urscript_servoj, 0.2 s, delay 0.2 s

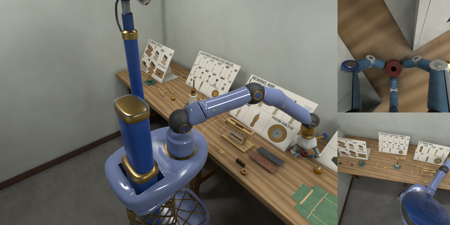R joints 22 67 -21 58 28 43 106, 639 -355 807, 23 -14 -96, -86 -48 -14, 43, tips 0 -30 132, 26 15 133, -25 15 132. Torso joints 534. Base. Camera -375 -538 1659, 45 66 -60, 81 -58 -3
servoj([0.3794, 1.1773, -0.3689, 1.0137, 0.4895, 0.7477, 1.8446])
rq_move(177)
set_thumb([0.000, -0.030, 0.132])
set_index([0.026, 0.015, 0.133])
set_middle([-0.025, 0.015, 0.132])
set_torso([0.534])
set_base([0.000, 0.000, 0.0000])

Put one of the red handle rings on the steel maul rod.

servoj([0.3802, 1.1825, -0.3675, 1.0123, 0.4906, 0.7441, 1.8438])
rq_move(189)
set_thumb([0.000, -0.025, 0.132])
set_index([0.022, 0.013, 0.133])
set_middle([-0.023, 0.013, 0.133])
